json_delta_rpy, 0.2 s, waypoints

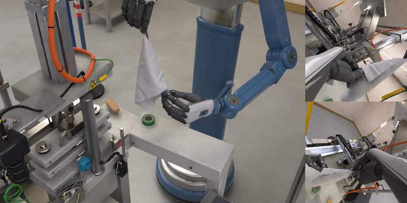R 746 103 510, 12 -17 -98, 88 47 3, 0, tips 22 68 174, 31 82 180, 6 66 176, -18 70 173, -39 73 155. L 734 209 233, 15 -97 21, -99 -15 2, 0, tips 21 -60 177, 29 -76 180, 5 -71 178, -18 -70 173, -39 -73 155. Camera 1650 828 1087, -62 -47 -63, -60 80 -1

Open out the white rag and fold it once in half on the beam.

{"right": {"position": {"x": 0.6, "y": 2.2, "z": -1.2}, "rotation": {"roll": -0.4, "pitch": -0.3, "yaw": -8.5}, "thumb": {"thumb_x": 2.3, "thumb_y": 23.9, "thumb_z": -11.3}, "index": {"index_x": -2.5, "index_y": -24.0, "index_z": -9.2}, "middle": {"middle_x": 0.3, "middle_y": -4.4, "middle_z": -3.2}, "little": {"little_x": 0.6, "little_y": 0.3, "little_z": -0.1}}, "left": {"position": {"x": 1.8, "y": 9.3, "z": 0.9}, "rotation": {"roll": 1.7, "pitch": 0.1, "yaw": 0.0}, "thumb": {"thumb_x": 4.2, "thumb_y": -36.3, "thumb_z": -16.4}, "index": {"index_x": -1.7, "index_y": 24.5, "index_z": -9.8}, "middle": {"middle_x": 1.3, "middle_y": 9.3, "middle_z": -4.7}, "ring": {"ring_x": 0.0, "ring_y": 0.1, "ring_z": 0.0}, "little": {"little_x": 0.0, "little_y": 0.1, "little_z": 0.0}}}
